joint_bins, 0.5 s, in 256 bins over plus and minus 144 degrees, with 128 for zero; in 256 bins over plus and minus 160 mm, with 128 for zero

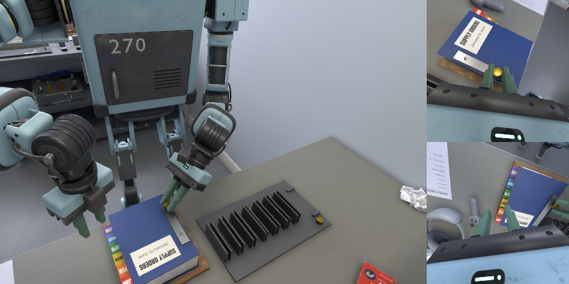R joints 87 43 -89 101 76 -82 -158, 459 -211 905, 0 -1 -100, -61 79 -1, 30. L joints 17 -1 -26 105 30 -74 140, 401 -38 832, 27 -65 -71, -92 -39 0, 18. Torso joints 495. Base. Camera 852 -145 1385, -71 35 -61, 39 92 7

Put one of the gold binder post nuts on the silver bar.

128 128 128 128 128 128 128 70 128 128 128 127 128 129 128 1 128 128 128 128
